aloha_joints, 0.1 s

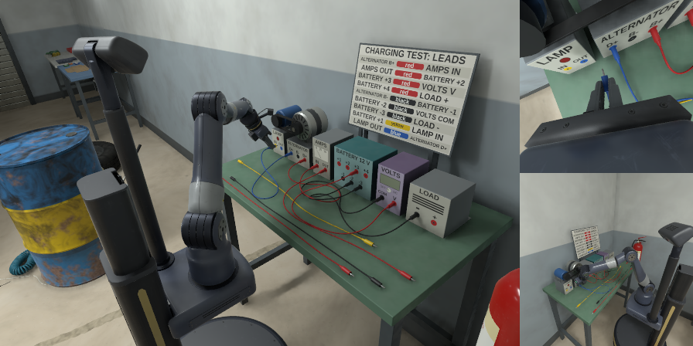R joints -43 38 67 -27 59 61, 549 335 91, 49 -8 -87, -13 -99 2, 11. Torso joints 398. Base. Camera -215 -815 723, 45 75 -48, 82 -56 -10
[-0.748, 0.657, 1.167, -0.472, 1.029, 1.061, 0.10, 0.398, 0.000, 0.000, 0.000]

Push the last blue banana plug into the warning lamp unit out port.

[-0.752, 0.744, 1.111, -0.456, 0.956, 0.996, 0.00, 0.398, 0.000, 0.000, 0.000]
